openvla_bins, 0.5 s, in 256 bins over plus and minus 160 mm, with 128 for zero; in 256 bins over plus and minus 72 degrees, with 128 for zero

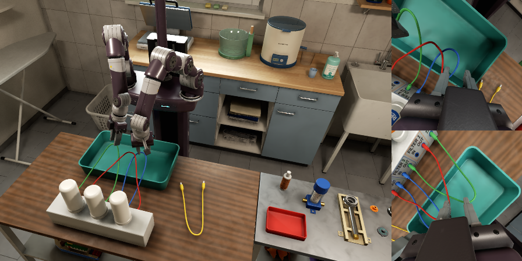R -391 48 1353, -27 83 49, -60 -54 59, 33. L -244 93 1314, -8 56 83, 98 -11 17, 35. Base. Camera 1148, 3 -75 -66

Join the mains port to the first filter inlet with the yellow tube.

129 128 128 128 128 128 89 129 128 128 128 128 128 95 128 236 128
